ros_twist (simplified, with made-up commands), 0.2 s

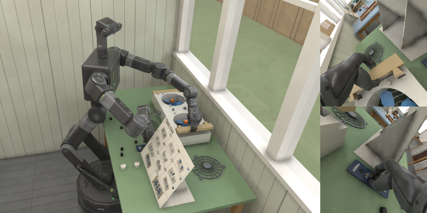R 333 -186 822, 0 0 -100, 45 -89 0, 1, tips 15 40 124, 23 55 125, 6 57 125, -10 41 66, -21 39 59. L 580 -126 941, 0 1 -100, -38 92 1, 36, tips 15 -21 124, 23 -72 125, 6 -72 125, -10 -42 56, -22 -41 51. Base. Camera 450 -1569 2006, -4 84 -54, 99 9 6

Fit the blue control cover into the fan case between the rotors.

right_twist: {linear: {x: 0.005, y: 0.006, z: 0.003}, angular: {x: 0.00, y: 0.00, z: 0.00}}
right_gripper: {position: 0.010}
right_thumb: {thumb_x: -0.001, thumb_y: -0.008, thumb_z: 0.002}
right_index: {index_x: 0.000, index_y: 0.000, index_z: 0.000}
right_middle: {middle_x: 0.000, middle_y: 0.000, middle_z: 0.000}
right_ring: {ring_x: 0.000, ring_y: 0.000, ring_z: 0.000}
right_little: {little_x: 0.000, little_y: 0.000, little_z: 0.000}
left_twist: {linear: {x: 0.000, y: 0.003, z: -0.017}, angular: {x: 0.00, y: 0.00, z: 0.00}}
left_gripper: {position: 0.022}
left_thumb: {thumb_x: 0.000, thumb_y: 0.000, thumb_z: 0.000}
left_index: {index_x: 0.000, index_y: 0.000, index_z: 0.000}
left_middle: {middle_x: 0.001, middle_y: 0.000, middle_z: 0.005}
left_ring: {ring_x: -0.004, ring_y: -0.008, ring_z: -0.005}
left_little: {little_x: 0.000, little_y: 0.000, little_z: 0.000}
cmd_vel: {linear: {x: 0.000, y: 0.000}, angular: {z: 0.00}}
